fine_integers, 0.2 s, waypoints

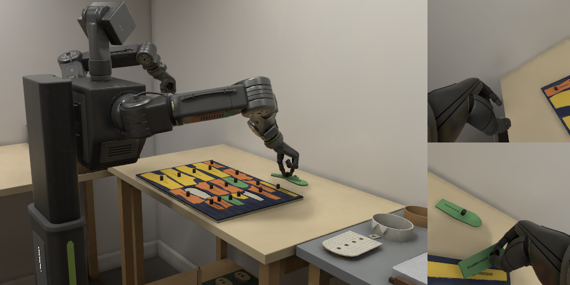R 611 -200 920, 0 0 -100, 90 -43 0, 2, tips 12 29 104, 13 51 106, 5 37 60, -8 34 54, -18 33 49. L 458 320 1121, 0 0 -100, -96 -30 0, 16, tips 12 -20 104, 12 -59 106, 6 -37 63, -8 -34 55, -18 -33 50. Base. Camera -525 -1407 1432, 55 80 -24, 82 -57 0
61142,-19992,92012,-26521,-16833,11,189,1235,2913,10444,1296,5057,10587,536,3667,6045,-796,3426,5410,-1806,3280,4875,45773,32021,112079,25245,-18610,14,1570,1232,-1953,10448,1228,-5912,10563,558,-3654,6257,-827,-3418,5533,-1811,-3329,4953,0,0,0

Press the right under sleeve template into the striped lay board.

59422,-19745,92046,-23100,-21282,27,0,1263,3160,10423,1323,4838,10497,530,3656,6023,-799,3439,5411,-1794,3279,4864,45777,31994,112080,25251,-18609,10,1558,1241,-1938,10450,1219,-5912,10560,555,-3655,6268,-831,-3428,5478,-1729,-3326,4910,2,0,-1
